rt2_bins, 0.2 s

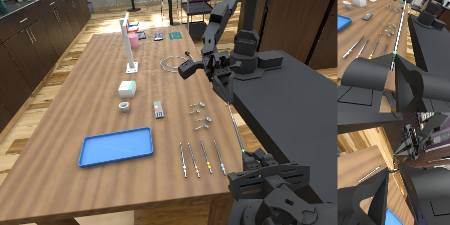R 323 -71 991, 3 87 -49, 19 47 86, 18. L 331 68 924, -5 -90 -44, -100 5 2, 5. Camera 537 320 1315, -10 -76 -64, -98 19 -7

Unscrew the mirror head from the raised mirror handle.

0 128 128 128 116 52 173 203 128 128 128 128 128 128 254
